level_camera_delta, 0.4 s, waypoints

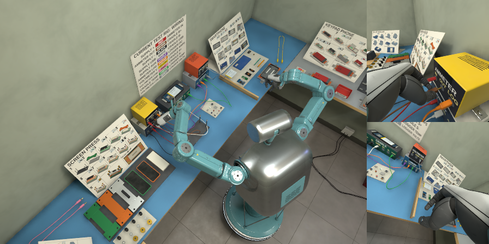R 541 1251 1043, -3 100 -2, -49 1 87, 11, tips 15 29 124, 15 65 125, 6 44 74. L -176 1328 845, -48 79 39, 64 0 77, 1, tips 17 -36 124, 16 -58 124, 7 -45 62. Base. Camera 1474, -1 85 53, 100 1 0

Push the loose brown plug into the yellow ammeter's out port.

R500500500500500500499t500500500i500500500m500500500 L497500502500500500499t501494498i501506498m500501501
